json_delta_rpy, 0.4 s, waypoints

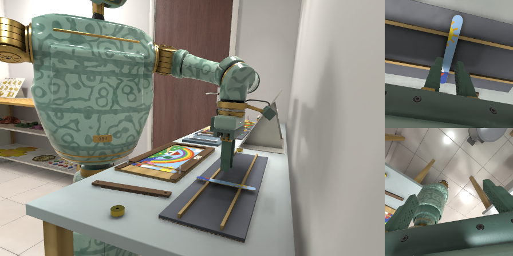R 529 -355 324, 0 0 -100, 0 -100 0, 110. L 524 233 67, 0 -1 -100, 61 -79 0, 22. Base. Camera 946 -106 240, -86 48 -16, 48 87 5

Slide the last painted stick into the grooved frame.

{"right": {"position": {"x": 0.0, "y": -0.2, "z": 0.3}}, "left": {"position": {"x": 7.7, "y": 4.9, "z": -0.8}, "rotation": {"roll": 0.2, "pitch": -0.4, "yaw": 0.0}}, "base": {"forward": 0.1, "left": 0.0, "turn_left": 0.0}}
